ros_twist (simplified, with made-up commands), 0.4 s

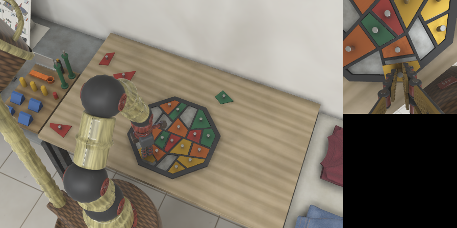R 343 99 63, 0 0 -100, -49 -87 0, 10. Base. Camera -194 -434 1550, 42 32 -85, 59 -81 -1

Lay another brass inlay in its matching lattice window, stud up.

twist: {linear: {x: 0.001, y: 0.000, z: 0.000}, angular: {x: -0.01, y: 0.00, z: 0.01}}
gripper: {position: 0.000}
cmd_vel: {linear: {x: 0.000, y: 0.000}, angular: {z: 0.000}}
